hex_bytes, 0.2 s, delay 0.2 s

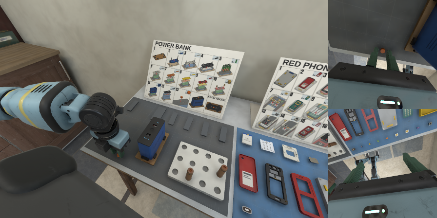R 390 237 -17, 0 100 0, 88 0 -47, 110. L -167 442 245, -1 100 0, 91 1 -41, 24. Base. Head 28 43. Camera 466, 0 68 73, 100 0 0

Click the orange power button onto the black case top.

8008008008008008000008027FE810800800800C84800800800800800
